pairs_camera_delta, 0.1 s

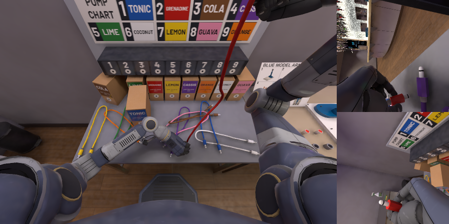R 105 -182 129, -89 23 -39, -45 -42 79, 0, tips 13 42 123, 17 51 124, 6 45 62, -10 44 56, -22 42 50. L 88 187 603, 64 21 74, -43 -71 57, 6, tips 15 -29 124, 16 -58 125, 6 -44 73, -10 -41 65, -21 -39 59. Base. Head 0 55. Camera 1441, 0 -57 -82

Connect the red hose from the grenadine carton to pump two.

R: position x=+0 y=+0 z=+0 thumb thumb_x=+5 thumb_y=+20 thumb_z=-9 index index_x=+4 index_y=-19 index_z=-10 middle middle_x=+0 middle_y=+0 middle_z=+1 ring ring_x=-1 ring_y=+0 ring_z=+0 little little_x=+0 little_y=+0 little_z=+0 | L: position x=-1 y=-13 z=-18 rotation rx=-0.1 ry=-0.4 rz=+0.3 grip=-6 thumb thumb_x=+2 thumb_y=-18 thumb_z=-6 index index_x=+3 index_y=+17 index_z=-7 middle middle_x=+0 middle_y=+0 middle_z=-3 ring ring_x=+0 ring_y=+0 ring_z=-3 little little_x=+1 little_y=+0 little_z=-2 | head pan=+0.1 tilt=-0.1
